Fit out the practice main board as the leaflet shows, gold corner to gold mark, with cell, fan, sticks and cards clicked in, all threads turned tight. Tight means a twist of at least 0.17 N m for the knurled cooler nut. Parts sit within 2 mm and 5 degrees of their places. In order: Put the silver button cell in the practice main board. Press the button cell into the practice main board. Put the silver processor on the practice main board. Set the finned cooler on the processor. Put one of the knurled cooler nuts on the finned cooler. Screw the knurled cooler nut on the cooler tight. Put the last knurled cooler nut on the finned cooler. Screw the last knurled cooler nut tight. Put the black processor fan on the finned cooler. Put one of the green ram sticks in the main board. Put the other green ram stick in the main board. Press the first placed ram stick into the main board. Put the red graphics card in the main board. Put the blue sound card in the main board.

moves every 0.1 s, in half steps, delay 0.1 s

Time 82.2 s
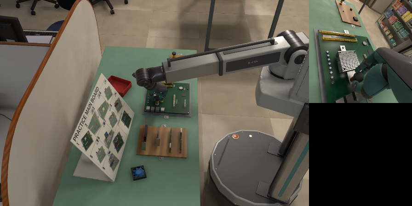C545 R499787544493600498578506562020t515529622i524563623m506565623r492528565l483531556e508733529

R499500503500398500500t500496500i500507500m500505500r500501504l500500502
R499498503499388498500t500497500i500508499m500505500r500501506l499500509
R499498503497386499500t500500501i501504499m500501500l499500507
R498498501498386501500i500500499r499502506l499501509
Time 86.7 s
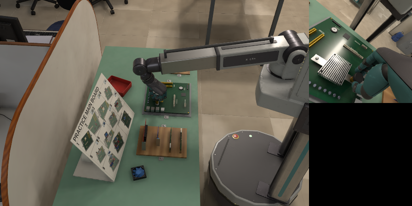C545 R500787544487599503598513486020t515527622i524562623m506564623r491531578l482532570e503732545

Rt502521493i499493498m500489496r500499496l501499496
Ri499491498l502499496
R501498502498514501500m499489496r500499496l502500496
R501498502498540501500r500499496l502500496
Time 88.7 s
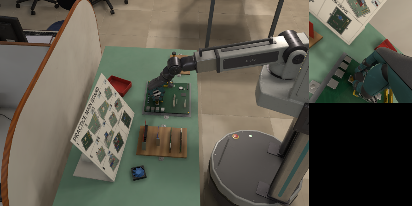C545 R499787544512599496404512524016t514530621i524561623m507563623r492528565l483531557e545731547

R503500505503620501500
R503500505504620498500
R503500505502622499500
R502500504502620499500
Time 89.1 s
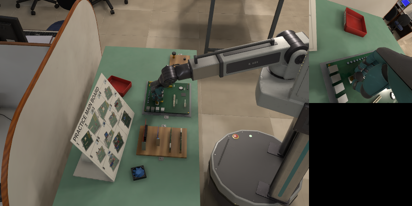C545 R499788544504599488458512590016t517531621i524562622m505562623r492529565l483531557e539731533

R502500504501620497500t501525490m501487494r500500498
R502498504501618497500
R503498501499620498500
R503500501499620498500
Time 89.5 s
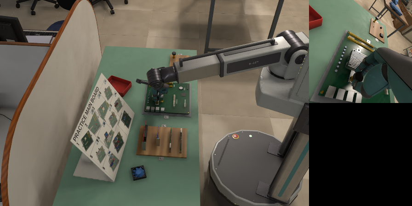C545 R499788544493599489543513590016t516530622i524562622m507562623r492529564l483531557e521732528

R501500502499608498500
R501498502499586498500
R501498502499558498500
hold
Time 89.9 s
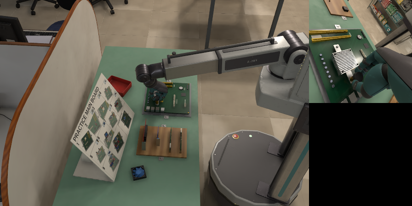C545 R500788544487599496591513539016t516530622i524561622m507562623r492529564l483531557e507732534

R501498502499506498500
Rt501518493i498492498m499490496l501500500
hold
R501498502498498501500t500509497i499496499m499495498r500500499
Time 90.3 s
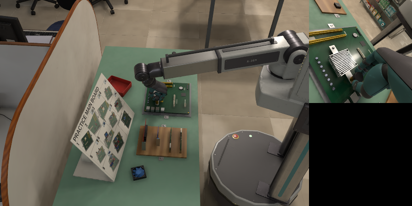C545 R500788544488599497594512533017t516530622i524561622m507562623r492529564l483531556e506732536

Rt500501500i500499500m501500500r500500501l500500501
Rt500499500i501500500r500500501
R499500503i500501500m501501500r499500500
R499500503500486500500r500500499
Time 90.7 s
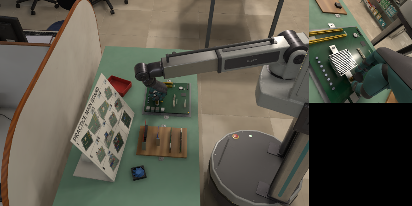C545 R500788544488599496593513534020t516528622i525562623m507564623r492529565l483531557e506732536

R499500503500462500500t500500499i500501500m500501500
R499500503500436500500t500496500i500505500m500505500r500501500
R497500504500410500500t499496500i500506500m499506499r500500504l500500502
R497500504500394500500t499498500r499501509l500500509
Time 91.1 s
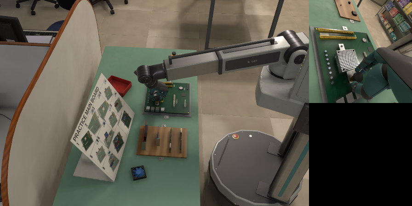C545 R499788544490599492577513563025t516526622i524566623m507567623r492529565l483531557e509732533

R497498504501388502500t499500500m499501499l500500506
R497498504501388502500t500501500i499500500m500499500r499501505l500500507
R498500501501388502500t500501500r500501503l500501506
R497500499501388502500t500501500r500501503l499501507
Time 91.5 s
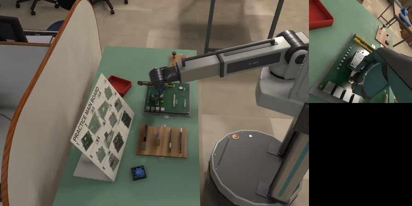C545 R499788544499599488506513599029t515525622i524569623m506569622r491530574l483531565e524732528

R497500499501388502500r500501503
R498500501500390500500r500501502l500501502
R500500500500388500500l500501501
R500498500498388501500
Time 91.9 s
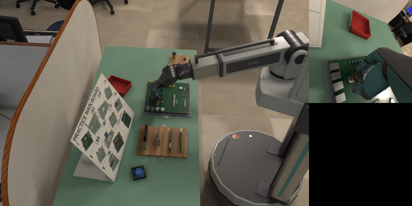C545 R499788544509599492432512572028t515526622i523569623m506569623r492531578l482532570e539731533

R499498498496390502500
R500500500496390502500
R500500500498388501500
R500498500498390501500
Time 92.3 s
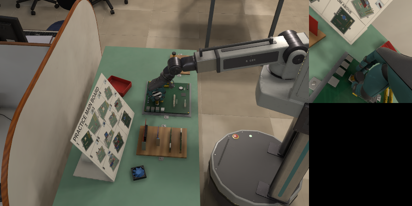C545 R500788544513599501401513499028t515526622i523569623m506569623r492532578l482532570e546731546

R501498502496390502500
R501498502496388500500
R499500503497388499500
R499500503497388499500
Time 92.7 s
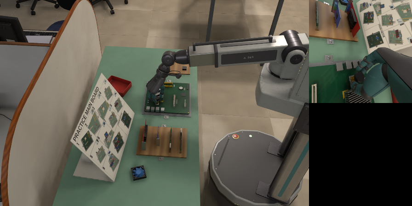C545 R500788543507599511433513427028t515526622i523569623m506569623r492532578l482532570e539731559

R501498502497390499500
R501496502498388496500
R502498504498388496500
R502498504499390498500
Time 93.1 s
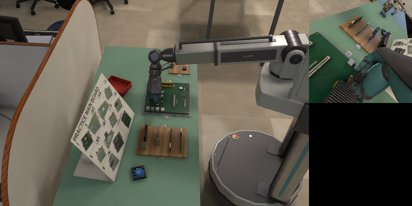C545 R500788544499599513498513401028t515526622i523569623m506569623r492532578l482532570e522732563

R502498504499390498500
R501500506501388497500
R500500504501388497500
R500498504501400497500
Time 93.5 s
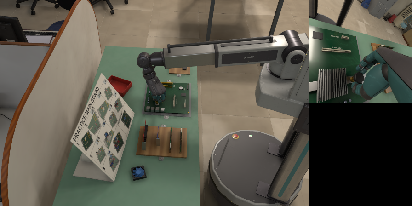C545 R500788544488599508578514439028t515526622i523569623m506569623r492532578l482532570e508732556

R499498503501420497500
R499498503501448497500
R499498503501476497500
hold
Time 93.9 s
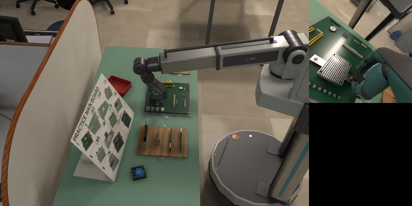C545 R500788544487599502598513485028t515526622i523569623m506569623r492532578l482532570e504732546

hold
Rt500501500m500499500
Rt500504500i500497500m500496500
hold
Rt500504500i500497500m500496500
Rt500499500i500497500m500496500
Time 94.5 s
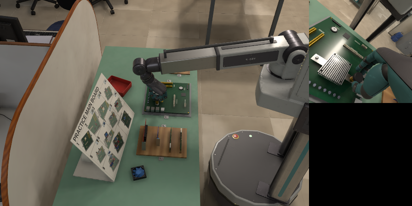C545 R500788544487599502598513486023t515528622i523567623m506566623r492532578l482532570e503732545

Ri500497500m500496500
Ri500497500m500501500
Ri500496500m500501500
hold
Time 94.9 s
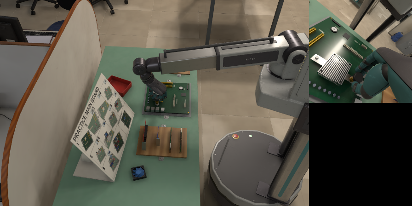C545 R500788544487599502598513486022t515526622i523563623m507564623r492532578l482532570e503732545

Rt500502500i500501500m500499500
Rt501510497i499497499m500495498r500499498l501500499
Rt501514496i499495498m499493497r500499496l502499496
R499500503500504500500t501514496i499493498m499493497
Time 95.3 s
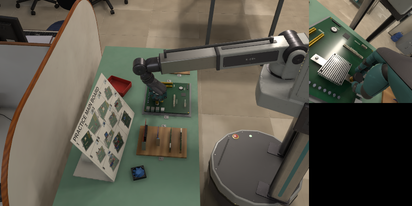C545 R500788544487599502598513486020t515528622i523563623m507564623r492531578l482532570e503732545

R501500502500526500500t501515495i499492498m499492497r500499496l502499496
R500500500500554500500t502517494i499491498m500491497r500499496l501499496
R500500500501586502500t502518494r500499496l501499496
R500500500499608503500t502519494i499491498m500491497r500499496l501499496
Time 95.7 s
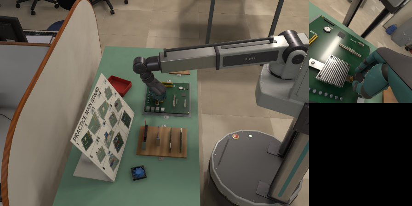C545 R500788544488599505593513467017t515529621i523562622m506563622r492530574l483531565e503732548

R500500500498618501500t503521492i498489497m499489495r500499496l501500496
R498500501498620501500t504524491i498488497m499488495r500499496
R498500501498620501500t504525489m499487494r500499496l500500498
R498500501499620503500t504525490r500499496l500500498
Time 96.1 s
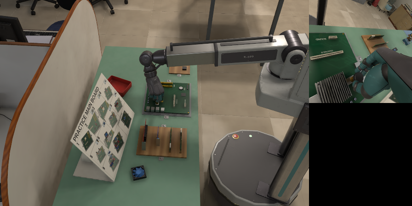C545 R500788544495599512538513409017t514530621i523561623m506562622r492529569l484530560e513732560

R498500501499620503500r500500496
R498500501499620503500l500501499
R497500504501620502500
R498500505501622502500r500500497
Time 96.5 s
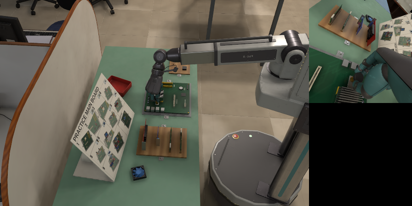C545 R499788543506599511454512412016t514530622i524560622m505562622r492528566l483530557e531731562

R498500505501618502500
R500502504501620502500
R501502506503620501500
R501500506503620501500
